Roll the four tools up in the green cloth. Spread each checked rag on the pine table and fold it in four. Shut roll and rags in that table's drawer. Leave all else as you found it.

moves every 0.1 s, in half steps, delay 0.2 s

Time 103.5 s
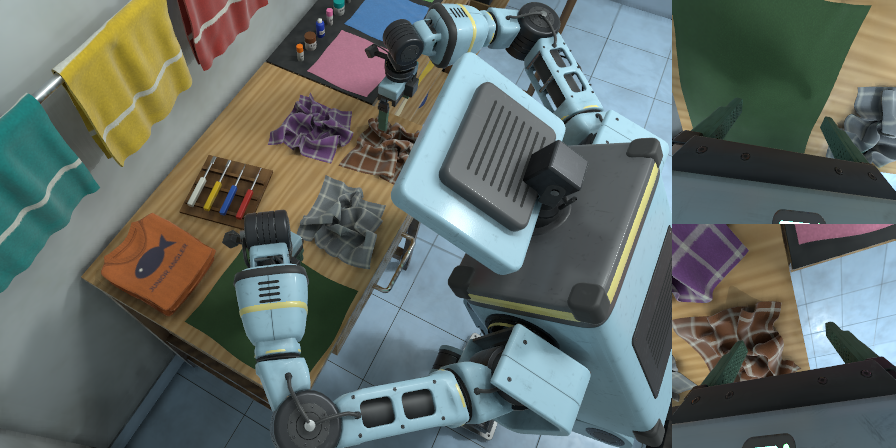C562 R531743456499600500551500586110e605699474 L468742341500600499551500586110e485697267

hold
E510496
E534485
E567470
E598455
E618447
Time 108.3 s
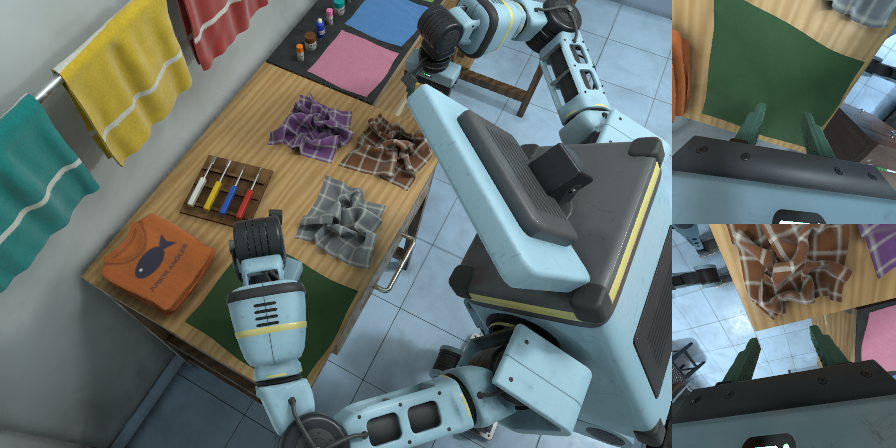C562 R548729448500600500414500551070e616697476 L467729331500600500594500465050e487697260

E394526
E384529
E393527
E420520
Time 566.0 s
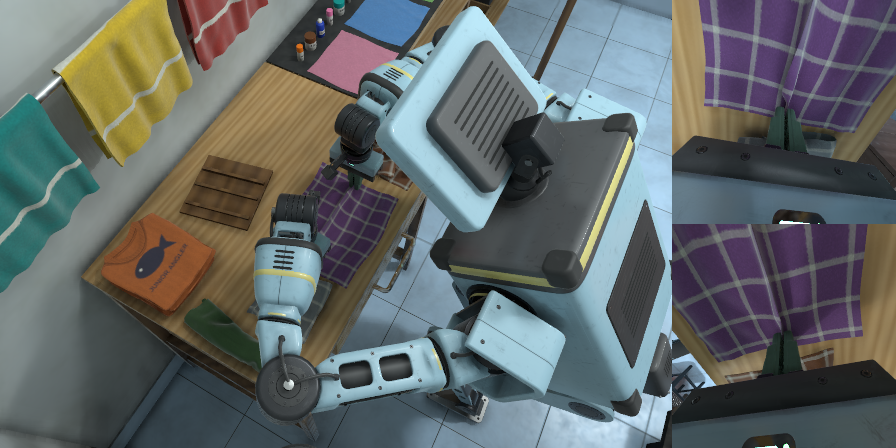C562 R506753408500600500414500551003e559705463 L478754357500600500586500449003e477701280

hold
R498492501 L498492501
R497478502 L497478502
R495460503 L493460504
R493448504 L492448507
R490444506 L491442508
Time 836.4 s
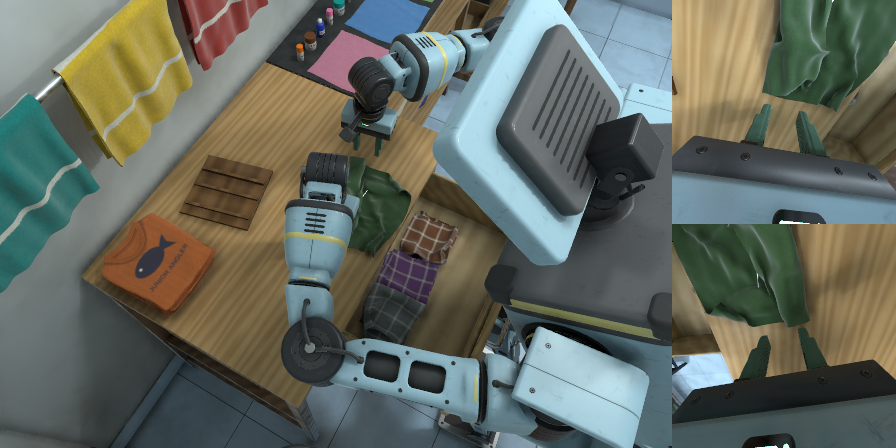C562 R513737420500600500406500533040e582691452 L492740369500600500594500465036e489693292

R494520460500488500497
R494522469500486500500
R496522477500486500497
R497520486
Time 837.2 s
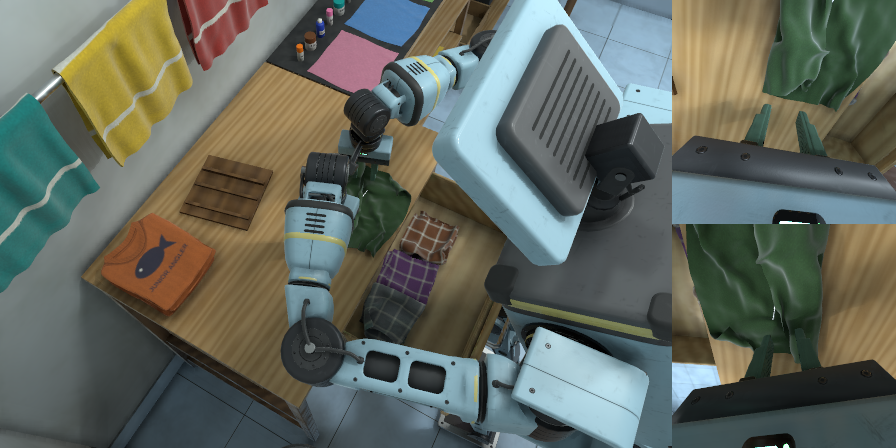C562 R511747409500600500402500519031e577695448 L492740369500600500594500465036e489693292

R500522500
R500516500
R500510500
R500510500500500500497
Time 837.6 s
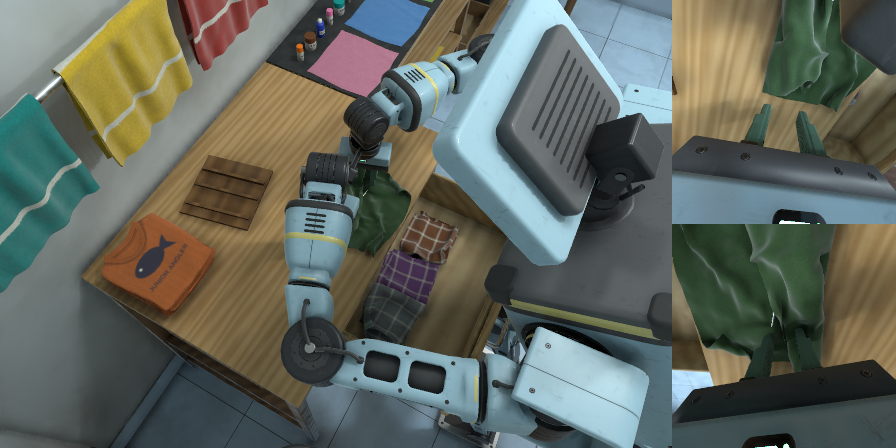C562 R511751409500600500402500519031e577697447 L492740369500600500594500465036e489693292

hold
hold
hold
hold
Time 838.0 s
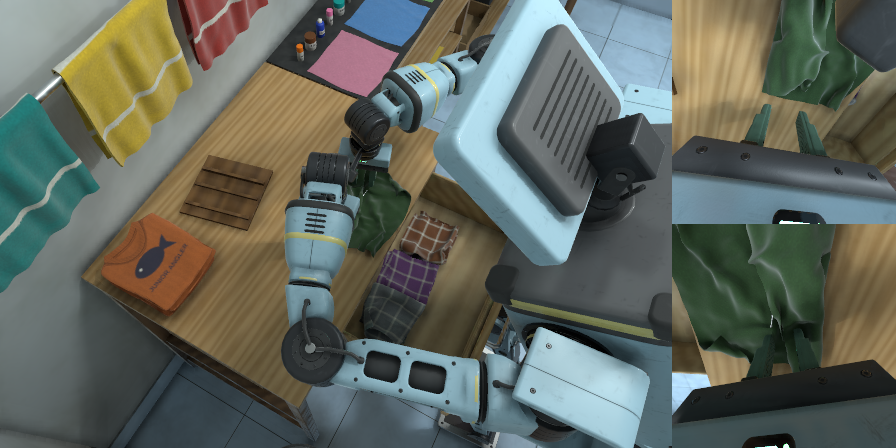C562 R510751409499600500402499519028e577697448 L492740369500600500594500465036e489693292

hold
R502508499500498496503
hold
R502510499499500498497
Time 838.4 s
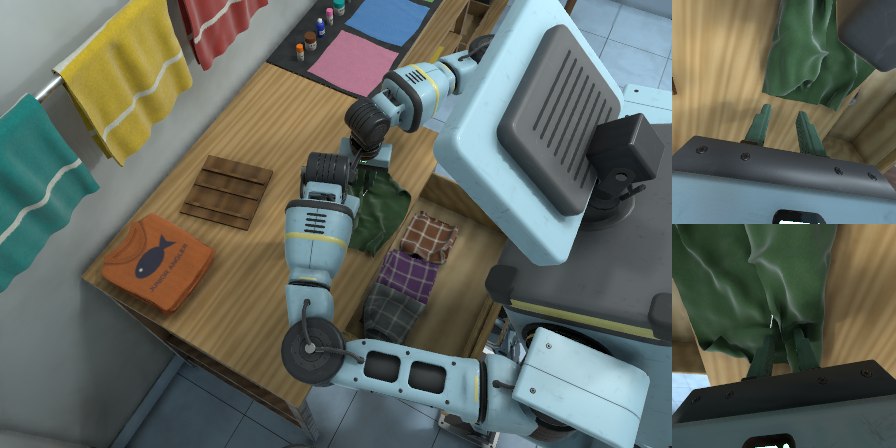C562 R510751409499600500402499518031e577697447 L492740369500600500594500465036e489694292

hold
hold
R503508501501500497500
hold
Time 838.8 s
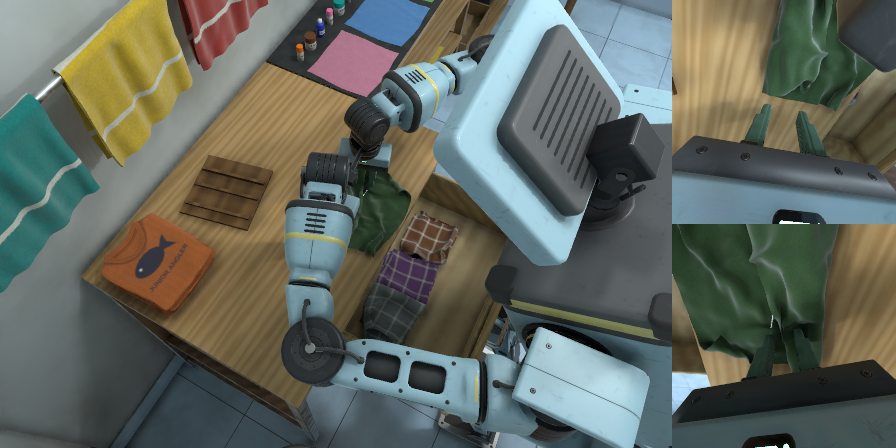C562 R510751409499600500402499518028e577698448 L492740369500600500594500465036e489693292

hold
R501508502501500497497
hold
R502508499501500497497
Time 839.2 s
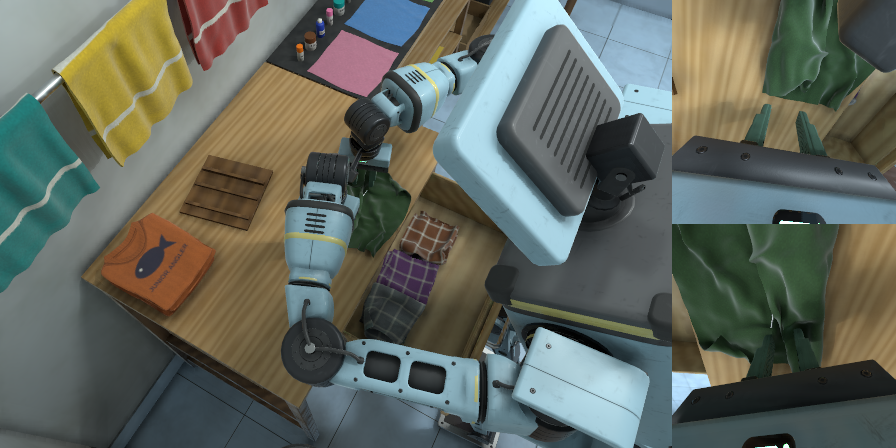C562 R510751409499600500402499518026e577697448 L492740369500600500594500465036e489693292

hold
R503508501499500498497
hold
R501508502501500497497
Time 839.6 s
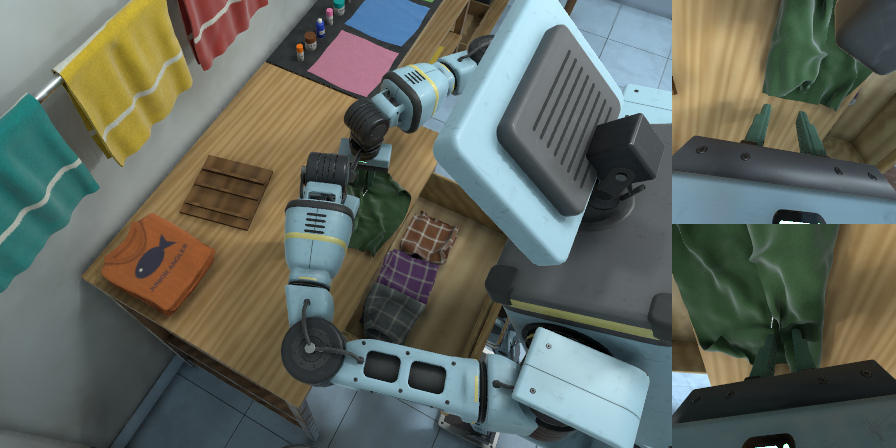C562 R510751409499600500402499518020e577698447 L492740369500600500594500465036e489693292

hold
R503508501501500497497
hold
R504508503501502497497
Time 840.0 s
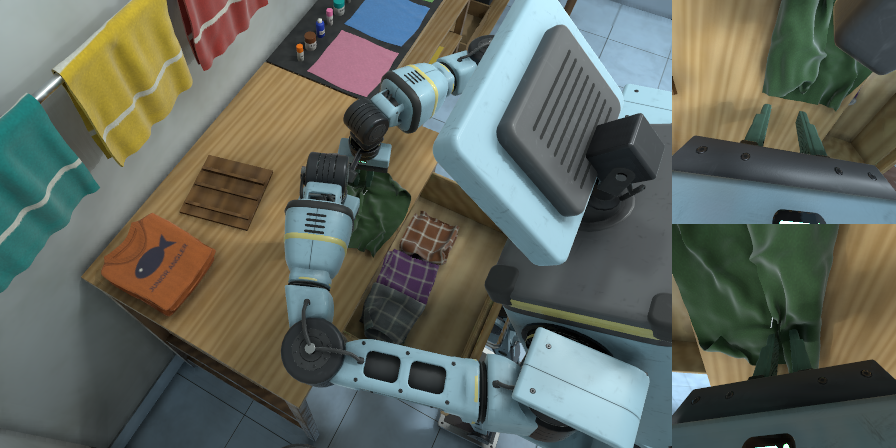C562 R510751408499600500402499518014e577698447 L492740368500600500594500465036e489693292

R502508504
hold
R501508502500500500497
hold
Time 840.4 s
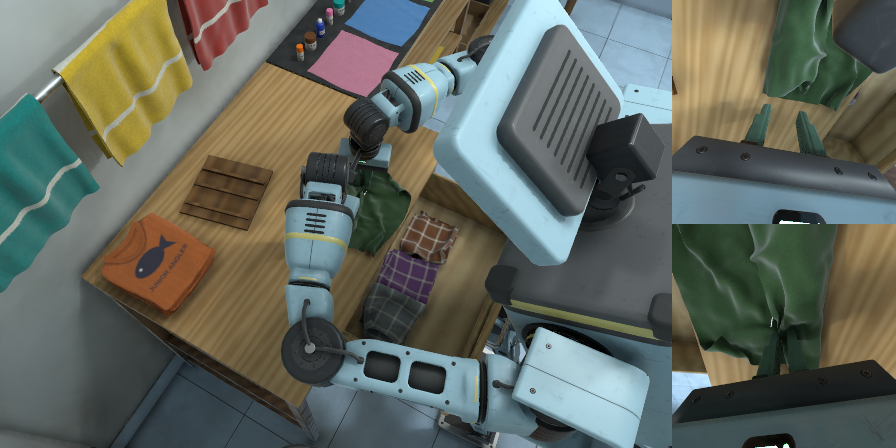C562 R510751409500600500402500519006e577698447 L492740368500600500594500465036e489693292

R503506501501500497497
R503506501501500497500
hold
hold
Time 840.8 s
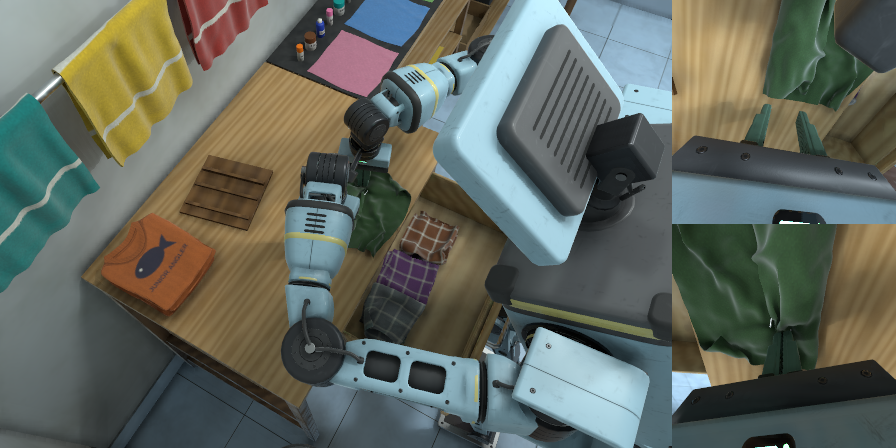C562 R511751409500600500402500518002e577698447 L492740369500600500594500465036e489694292

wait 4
R500500500
hold
hold
R498496501500502500500
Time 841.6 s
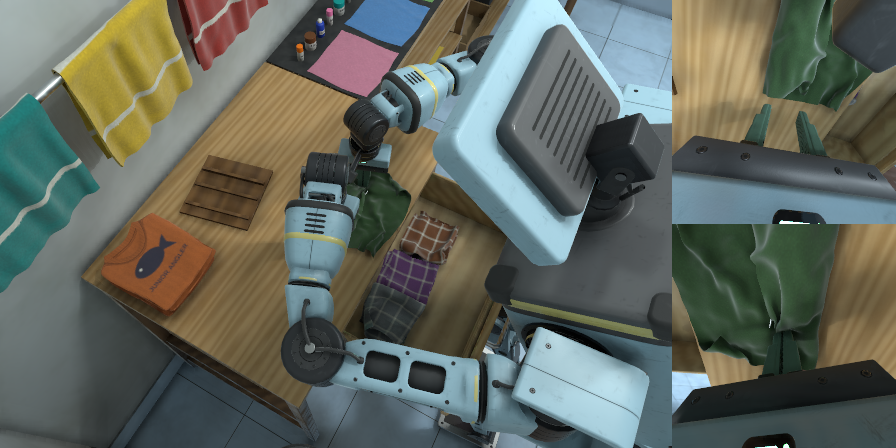C562 R511751409500600500402500518002e577698447 L492740369500600500594500465036e489693292

R496490502500504500500
R494482501500506500500
R494476501500506500500
R492470502500506500500
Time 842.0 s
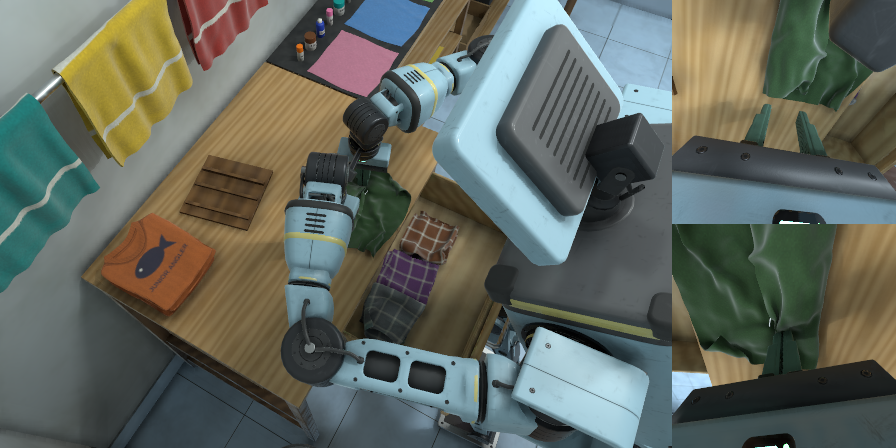C562 R510749409500600500402500521002e577697447 L492740369500600500594500465036e489693292

R490468503500506500500
R490470503500504500500
R490474503500504500500
R494480501500506500500
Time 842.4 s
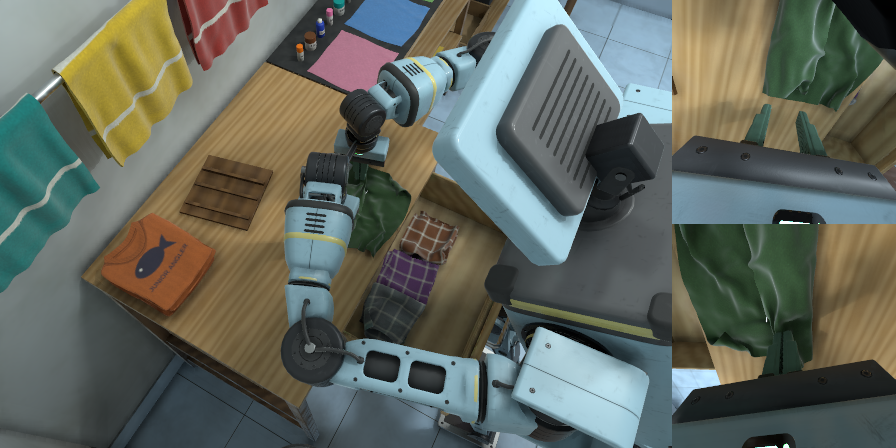C562 R508743410500600500403500525002e575694446 L492740369500600500594500465036e489693292

R496486500500506500500
hold
hold
hold
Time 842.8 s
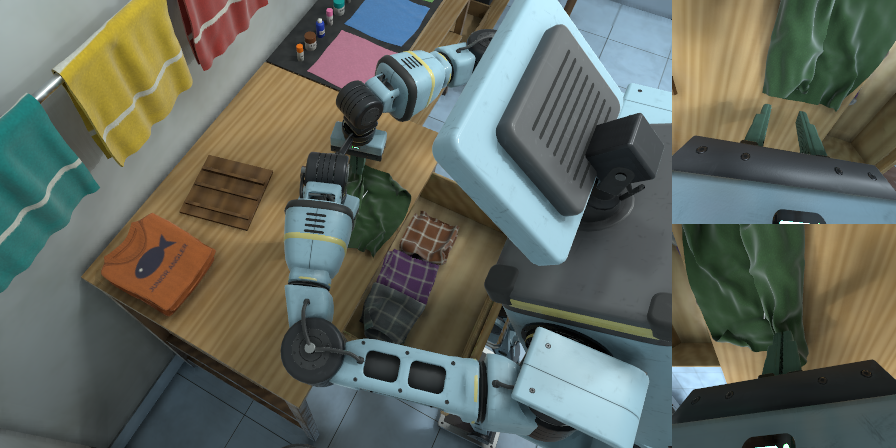C562 R507739410500600500404500528002e574692446 L492740369500600500594500465036e489693292

hold
L505504502502502499500
L513508502502504499500
L519512506500504500500e501500506
L525516509500504500500
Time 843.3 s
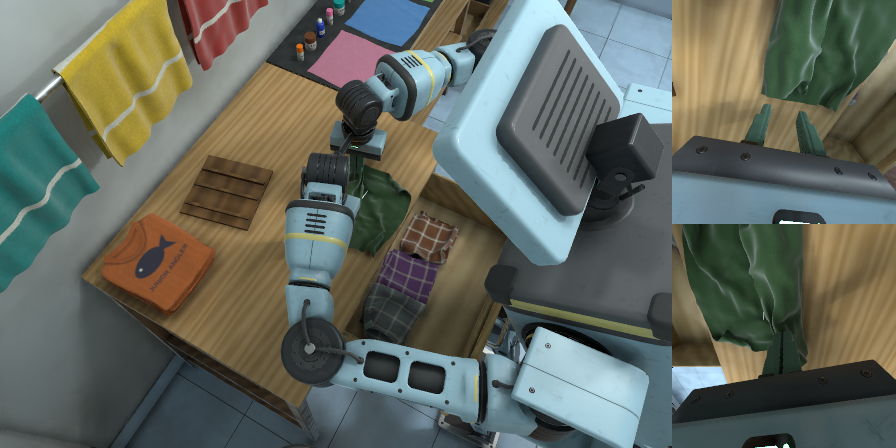C562 R507739410500600500404500528002e574692446 L494741369500600500593500463036e489694292

L527516508500504500500
L526516506500504500500
L523514505500506500500
L515510503
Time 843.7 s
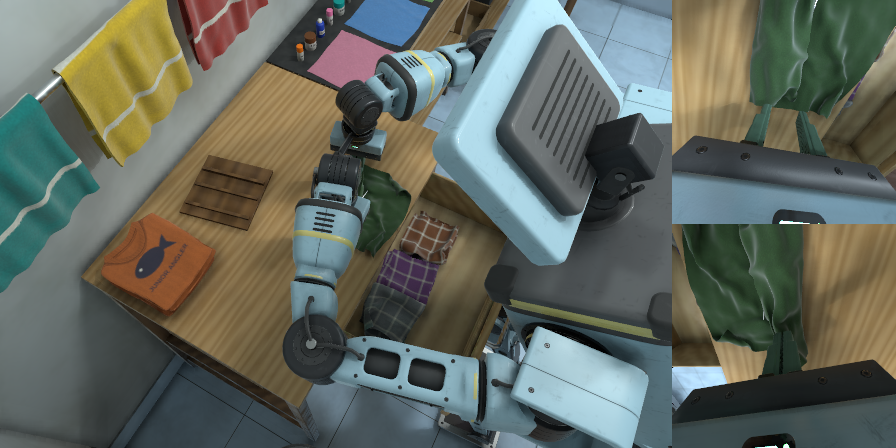C562 R507739410500600500404500528002e574692446 L499744370500600500592500461036e490695294

L507504501500502500500
hold
hold
hold
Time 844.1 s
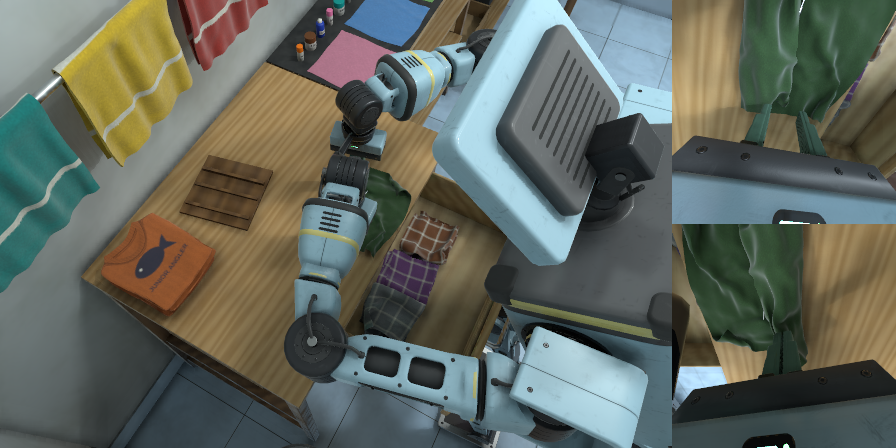C562 R507739410500600500404500528002e574692446 L501745371500600500591500458036e490696295

L502508504500502500495
L503516505500504500500
L505520504500506500495
L504522503500504500495
L504522503500502500495
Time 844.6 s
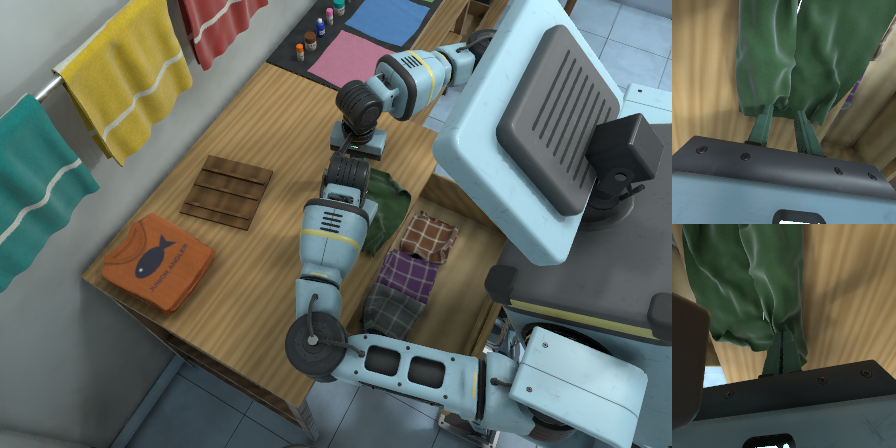C562 R507739410500600500404500528002e574692446 L502748372500600500590500456026e490698295

L501518502500500500496
L501516502
L500514500
L500510500
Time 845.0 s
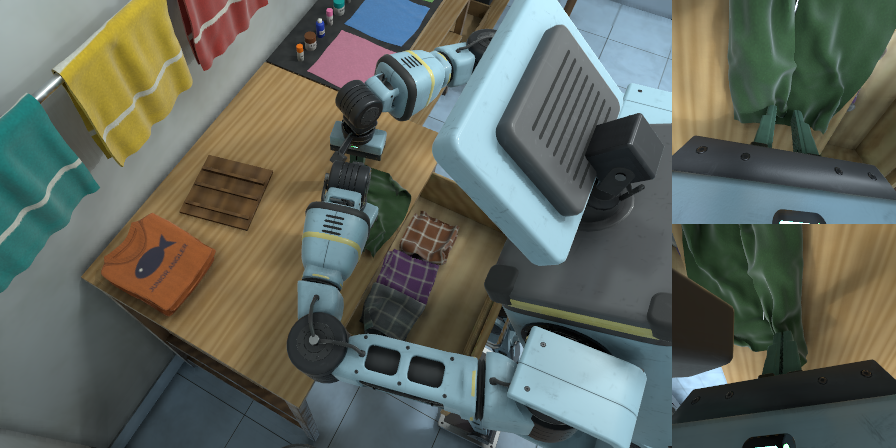C562 R507739410500600500404500528002e574692446 L502753372500600500590500455022e491700296

L500506500
L500504500
hold
hold
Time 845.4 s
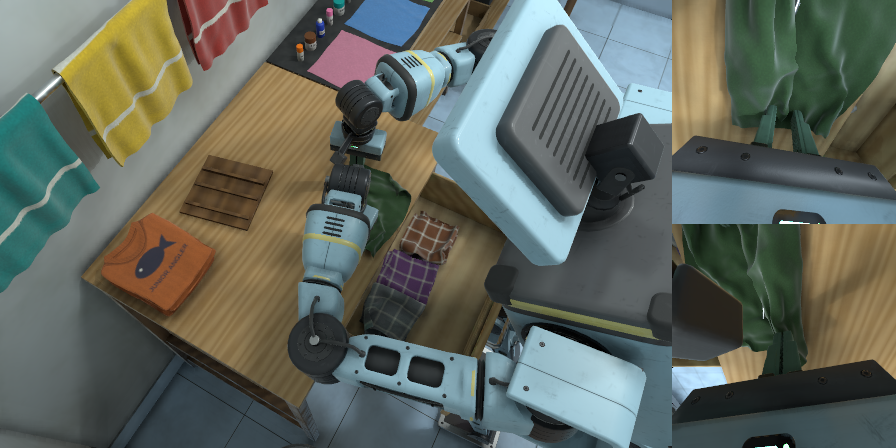C562 R507739410500600500404500528002e574692446 L502754372500600500590500455022e491701296

L498500501500500500497
hold
L498500501500500500497
L498500501500500500497
hold
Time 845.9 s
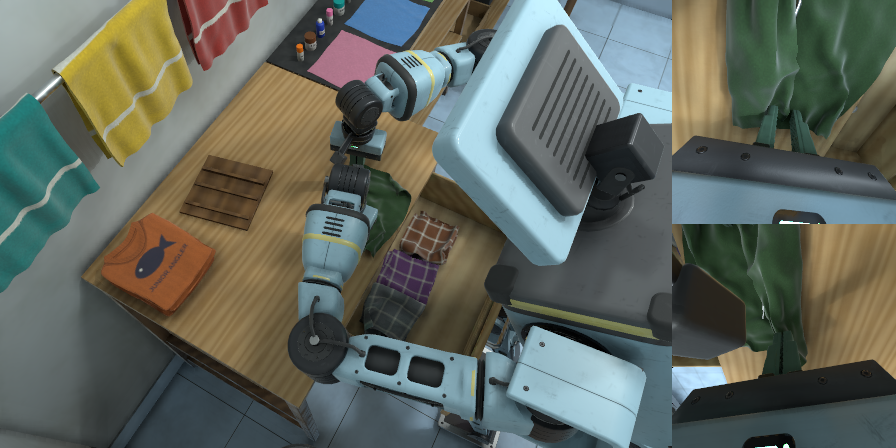C562 R507739410500600500404500528002e574692446 L501754372500600500590500455016e491701296

L501500502500500500497
L500498500
L500498500500500500497
hold
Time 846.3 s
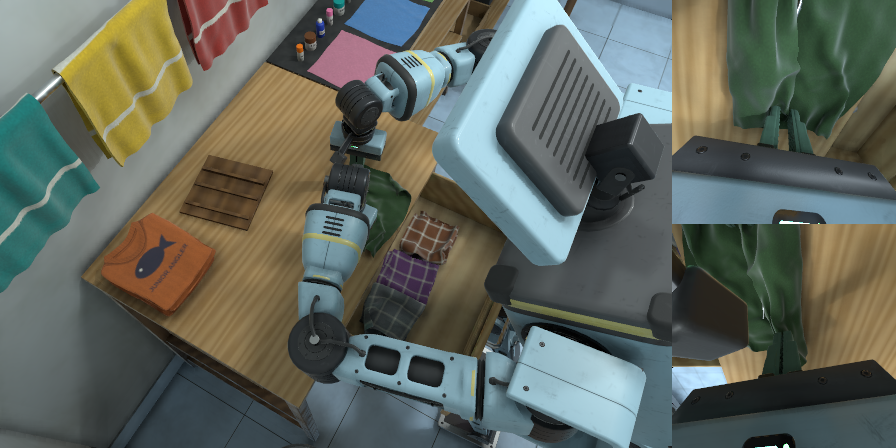C562 R507739410500600500404500528002e574692446 L501753372500600500590500455010e491701296

L500498500500500500497
hold
L500500500
hold
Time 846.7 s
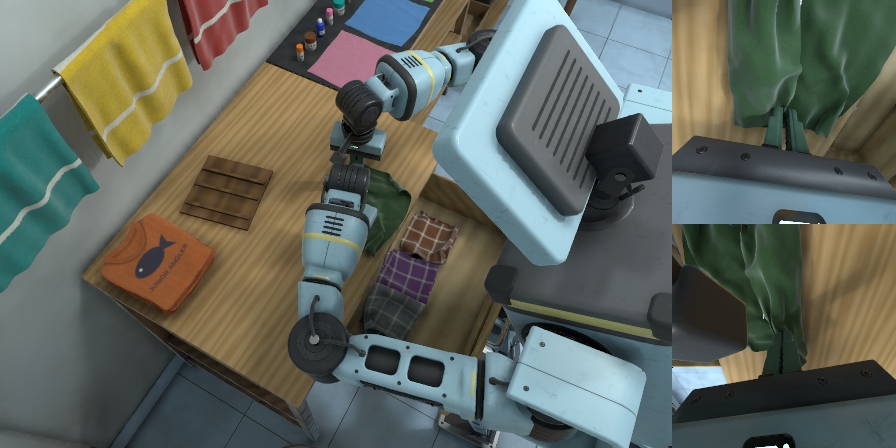C562 R507739410500600500404500528002e574692446 L501753372500600500590500455007e491700296

L500500500500500500497
hold
L498494501
L496488500
L493480499
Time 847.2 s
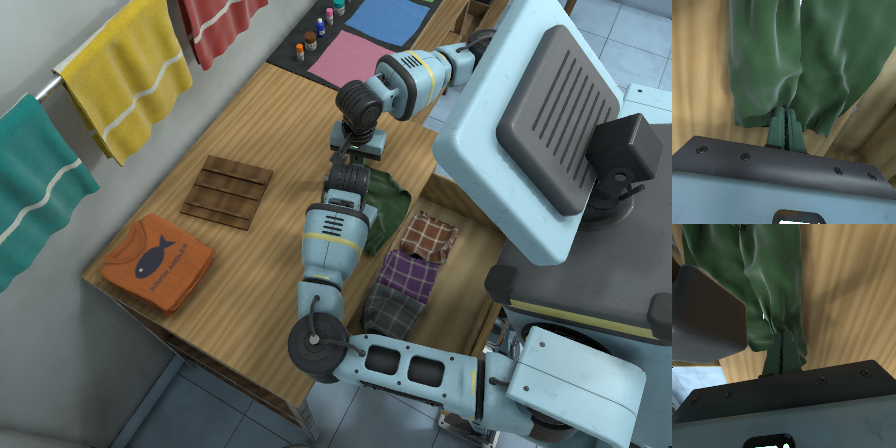C562 R507739410500600500404500528002e574692446 L501753372500600500590500455002e491700296

L491476500
L494478501
L496484500
hold
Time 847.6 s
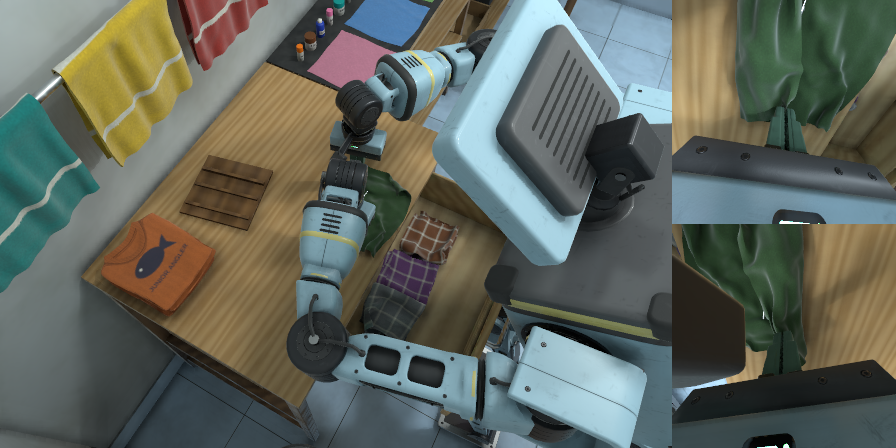C562 R507739410500600500404500528002e574692446 L500749372500600500590501455002e490698296

hold
hold
R496498502500502500500 L496494500
R495496503 L491486500
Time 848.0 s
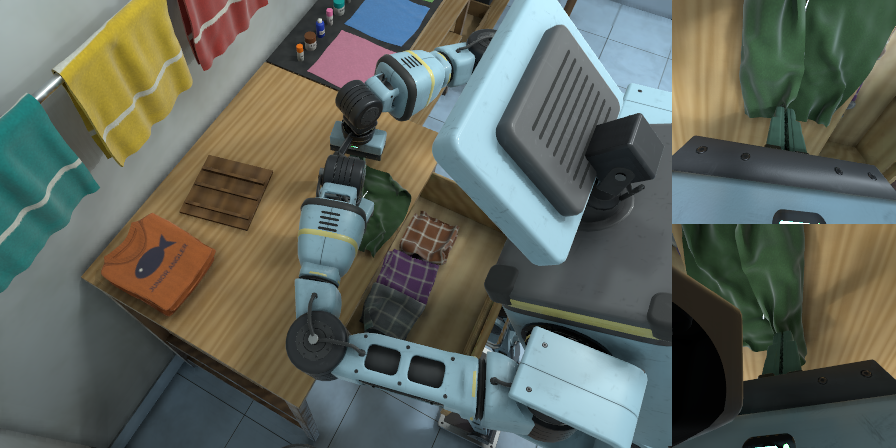C562 R507739410500600500404500528002e574692446 L499747372500600500590500455002e490697296

R491492505500504500500 L485478501
R488492507 L480474502e497478504
R486492508500504500500 L477474504
R487494509 L475476504
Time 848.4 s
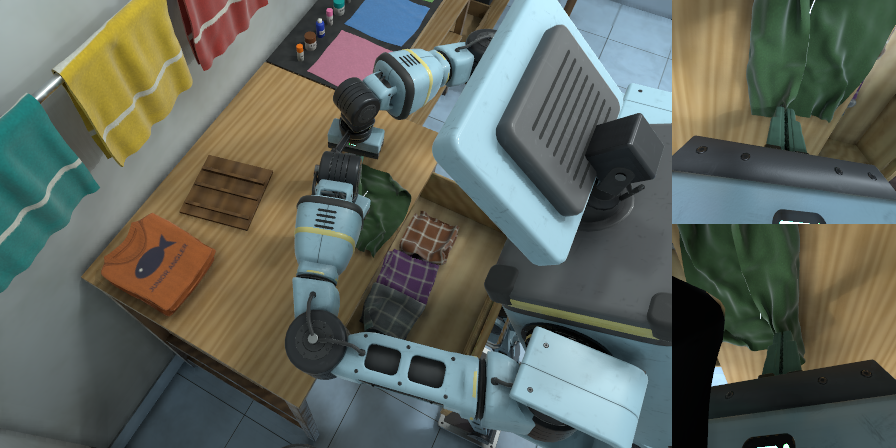C562 R505738411500600500405500531002e573692445 L496742373500600500590500455002e490695296

R487498509500502500500e493490495 L475480504
R487500509500504500500 L472484504
R485500510 L471486505
R482500510501502502500 L467486507
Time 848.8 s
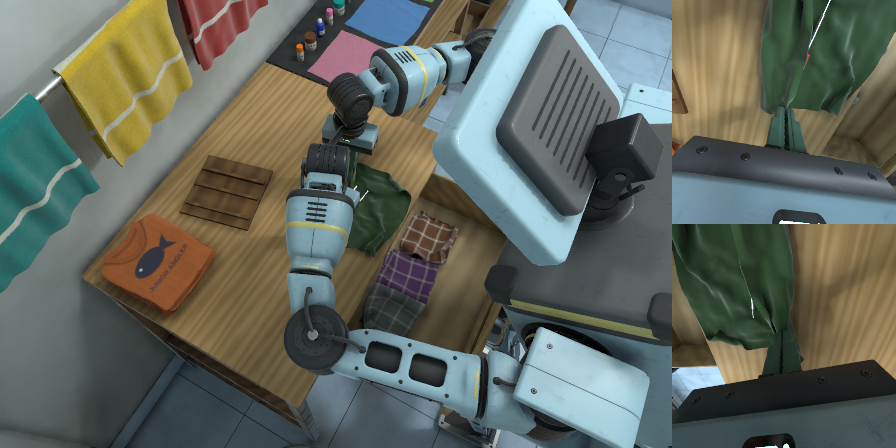C562 R502737413500600500406500533002e572690444 L490738373500600500590500455002e490692297

R482500510501504502500 L467490507
R483500511 L468496508
R482504512500504500500 L466502509
R480506513500504500500 L466508512
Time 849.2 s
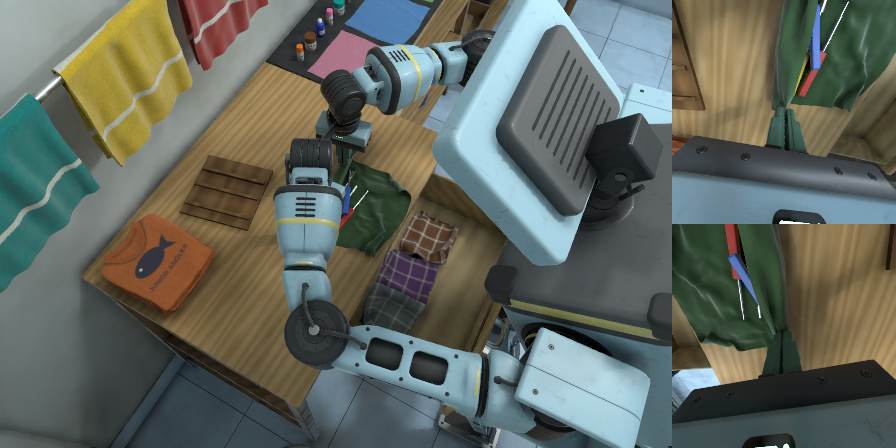C562 R498737415500600500406500535002e570690442 L483736375500600500590500455002e490690299

R478510514500504500500 L466514514
R476514515500504500500 L466518512
R480516513500504500500 L467520511
R482516512503506501500 L472522511
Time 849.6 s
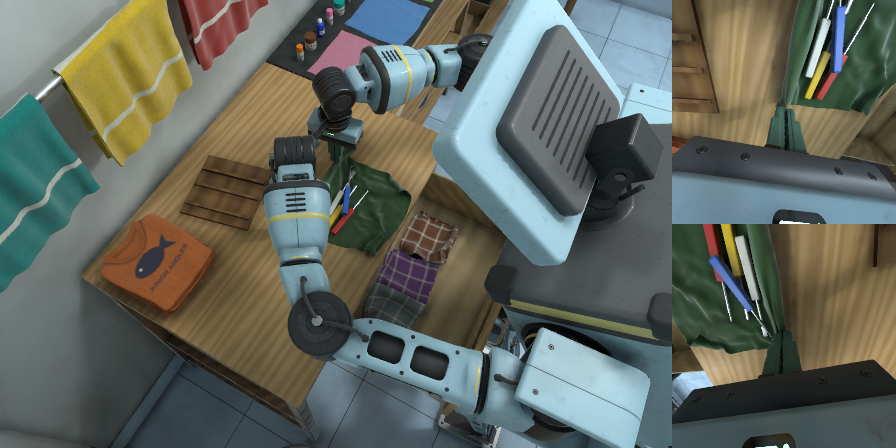C562 R493740418500600500408500538002e567690439 L475739378500600500590500455002e492691303

R483516511 L474522512500502500500
R485516510500504500500 L475522509
R485518510 L477524508
R487518509500502500500 L480524509
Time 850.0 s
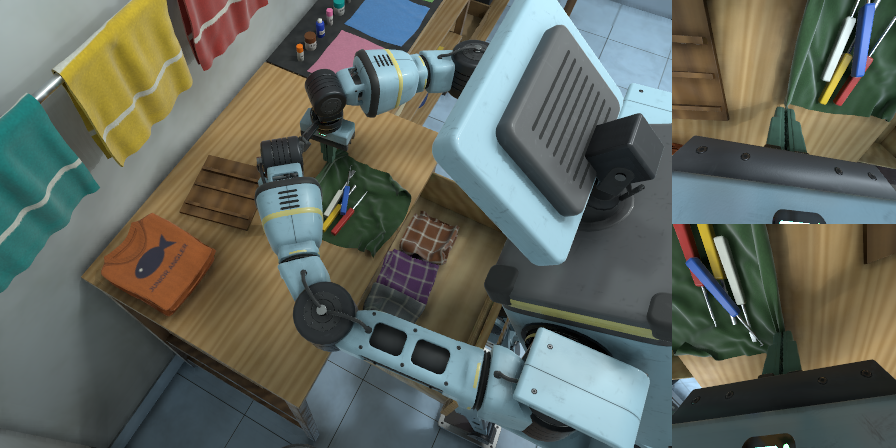C562 R490743421500600500409500541002e565692436 L470744380500600500589500455002e493692307

R489516508500504500500 L481522506500502500500
R490514508 L483520507
R490514508501502502500 L483518507
R490514508503504501500 L481516508499502503500
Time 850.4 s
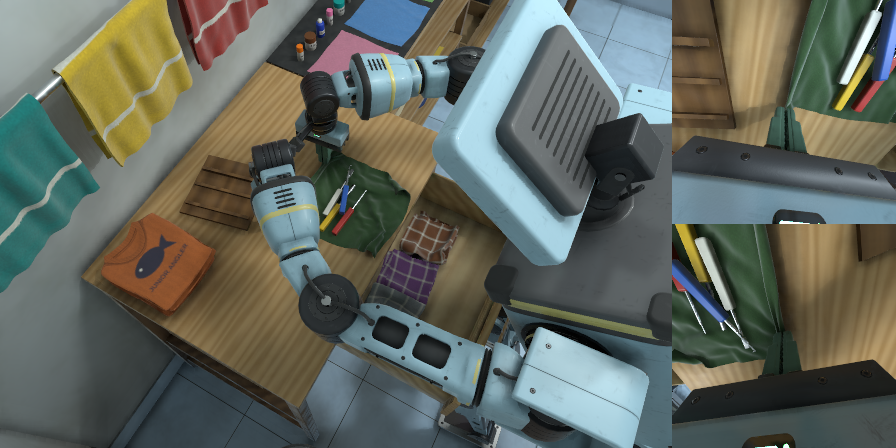C562 R487746422500600500410500543002e563693433 L466749382501600500589500454002e495694311

R490512508502504499500 L482514510
R492510507 L483512507500502500500
R494508506500502500500 L487510505
R496506505500504500500 L490506503
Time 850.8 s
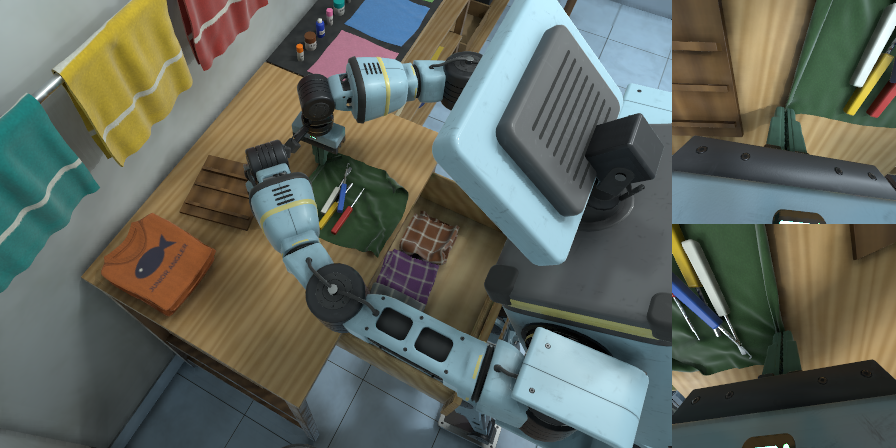C562 R485749424500600500411500545002e562694431 L462752384500600500588500452002e498695316

hold
hold
hold
hold
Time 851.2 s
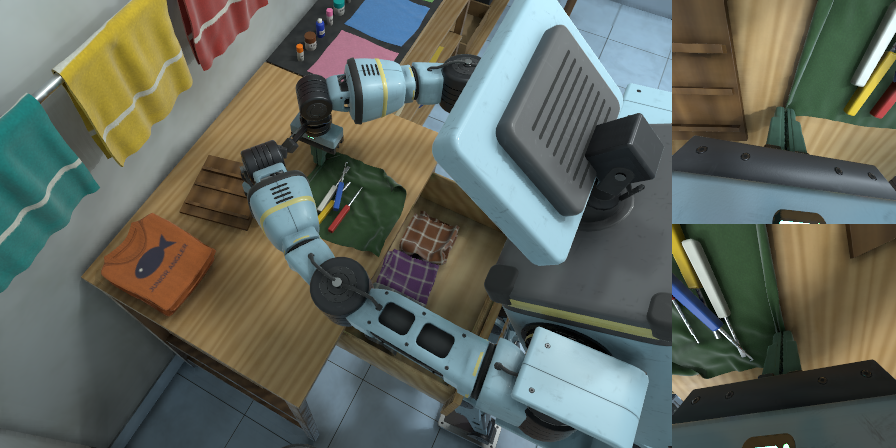C562 R484750424500600500411500546002e561694430 L461753384500600500588500452002e499695317

hold
hold
hold
hold
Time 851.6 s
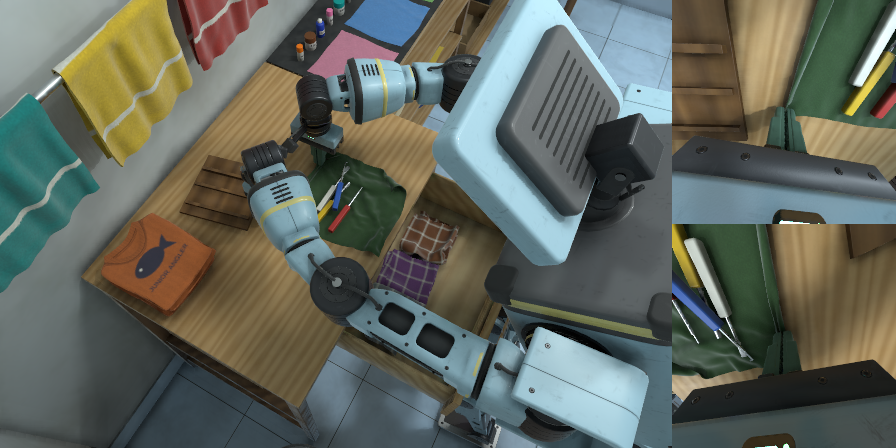C562 R484750424500600500411500546002e561694430 L461753384500600500588500452002e499695317

hold
hold
hold
hold
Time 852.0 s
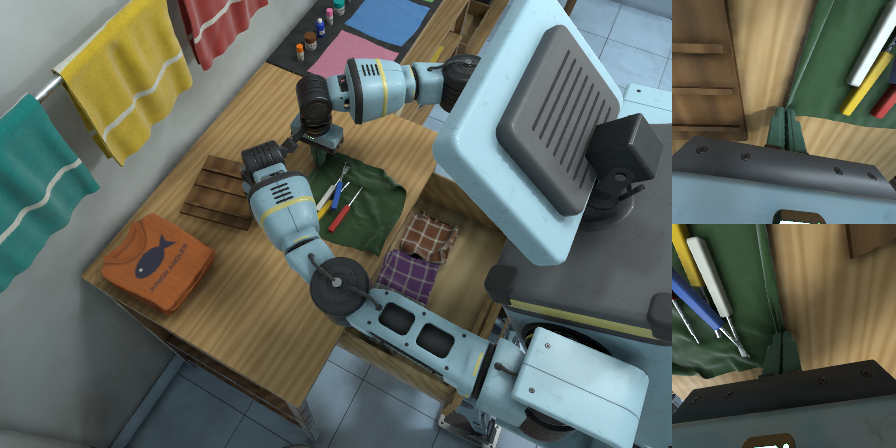C562 R484750424500600500411500546002e561694430 L461753384500600500588500452002e499695317

hold
hold
hold
hold
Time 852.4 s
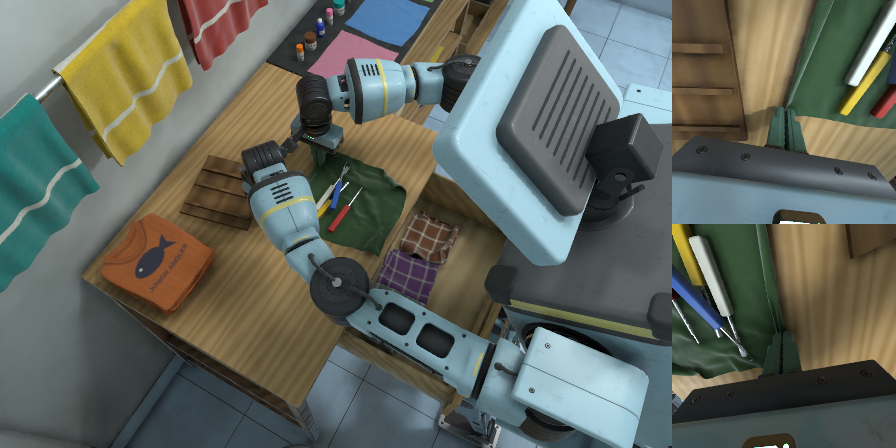C562 R484750424500600500411500546002e561694430 L461753384500600500588500452002e499695317

hold
hold
hold
hold
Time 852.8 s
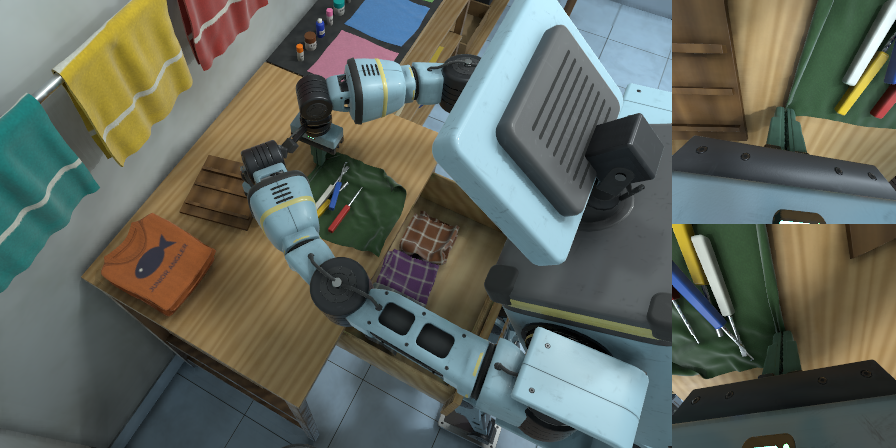C562 R484750424500600500411500546002e561694430 L461753384500600500588500452002e499695317

hold
R500500500496500502500 L500500500498500501509
R500500500493500504500 L500500500498500501518
R500500500491500505500 L501500502
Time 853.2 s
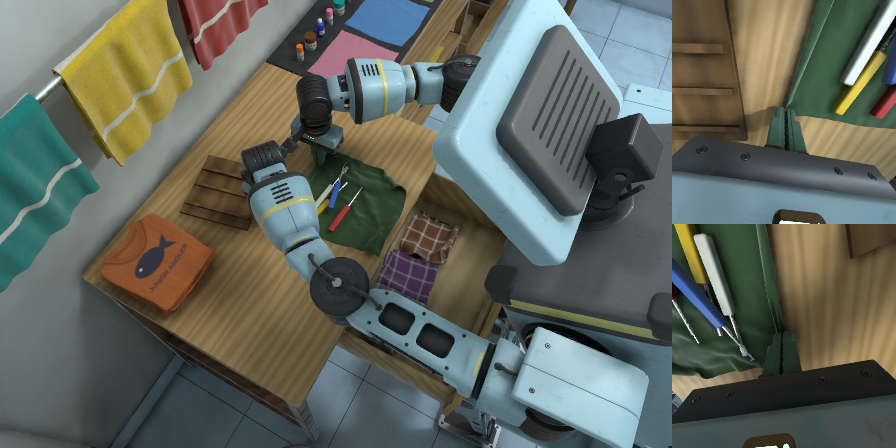C562 R484750424499600498411500547002e561695430 L461753384500600500588500452018e499695318

R499498498489500506500 L501498502
R499498498489500506500 L503486501
R500500500489500506500 L506472499
R503500501489500506500 L510464497e489480483
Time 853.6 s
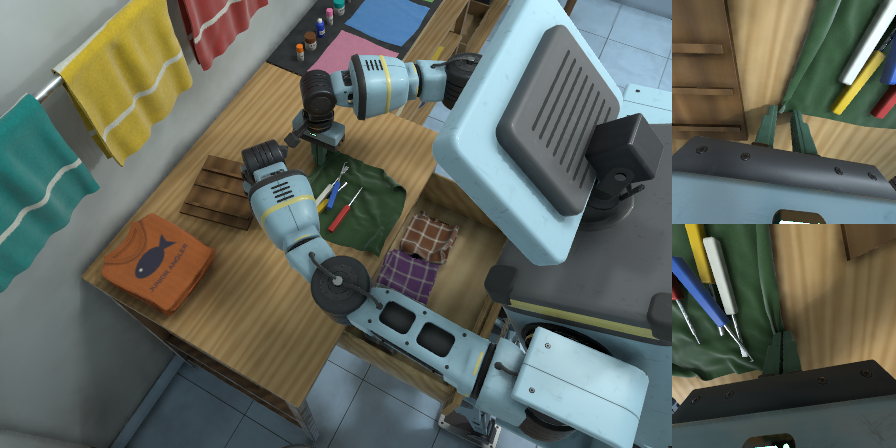C562 R484750424495600491411500546002e564696433 L461752384500600500588500452020e499694318

R503500501489500506500 L514466497e489480483
R501500502489500506500 L527478495500502500500
R500500500489500506500 L543492495502504499500
R500500500489500504500 L561500492502504499500
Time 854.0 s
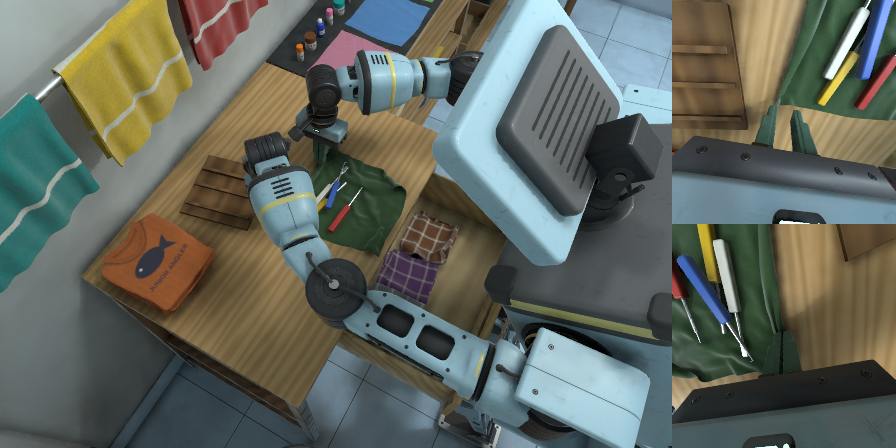C562 R484750424490598483411499546002e566698436 L466745384499600500587501451020e496691314

R500500500489500504500 L577498490500504500500
R500500500491500505500 L584498491499504498500
R500500500491500505500e511500512 L582500492499504498500e494504481
R500500500489500506500 L570502494499504498500
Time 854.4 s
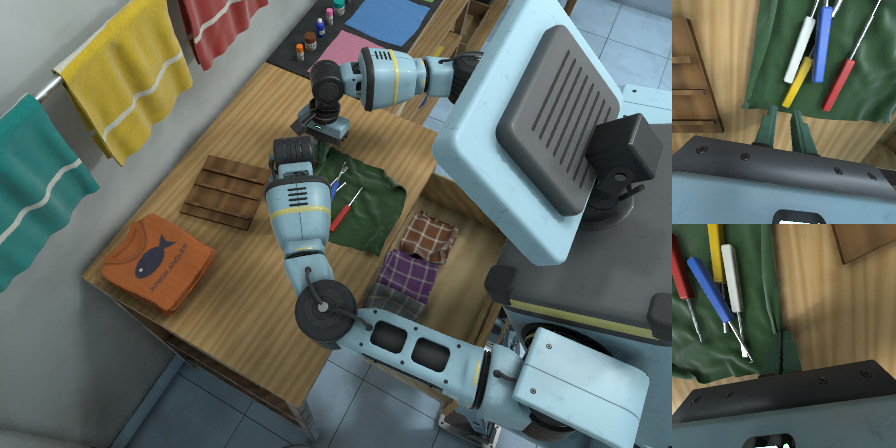C562 R484750424487596475411500546002e568699438 L483745382500600500586501449020e493694306

R500498500489500506500 L550502496499504498500
L531510499
L518518499500502500500
L510522501
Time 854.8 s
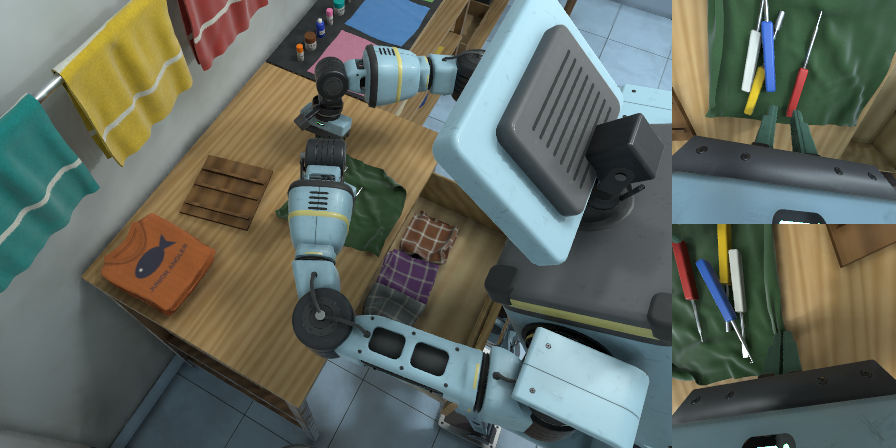C562 R484749424484594470411500546002e570700440 L492746381500600500585500447020e493695304

L505520502
L503514501
hold
hold
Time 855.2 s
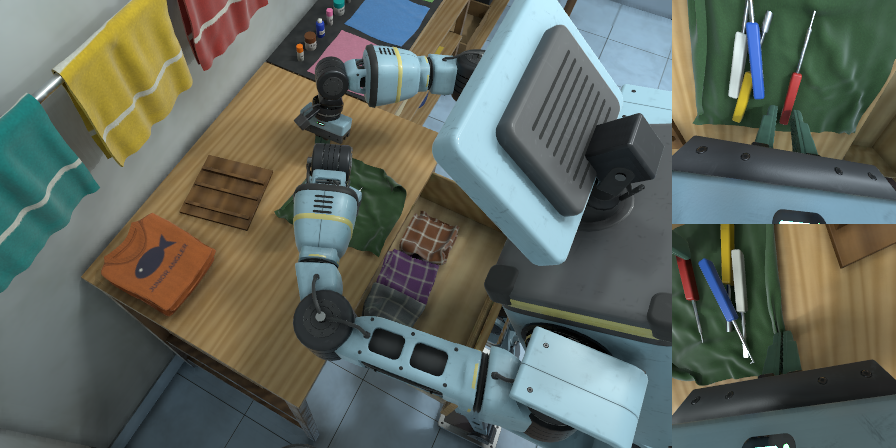C562 R484750424484594470411500546002e570700440 L494750381500600500584500446020e493697304

hold
hold
hold
hold
